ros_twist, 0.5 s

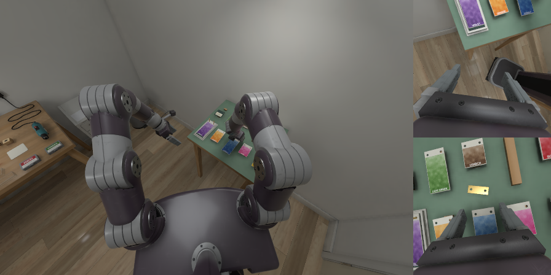R 480 -260 49, 33 -33 -88, -71 -70 0, 75. L 481 108 112, 2 -43 -90, -96 -26 10, 94. Base. Camera 14 -9 761, 56 -7 -83, -13 -99 0

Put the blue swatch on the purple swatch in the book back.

right_twist: {linear: {x: 0.007, y: -0.005, z: -0.036}, angular: {x: 0.00, y: 0.00, z: 0.00}}
right_gripper: {position: 0.075}
left_twist: {linear: {x: 0.000, y: 0.000, z: 0.000}, angular: {x: 0.00, y: 0.00, z: 0.00}}
left_gripper: {position: 0.094}
cmd_vel: {linear: {x: 0.000, y: 0.000}, angular: {z: 0.000}}
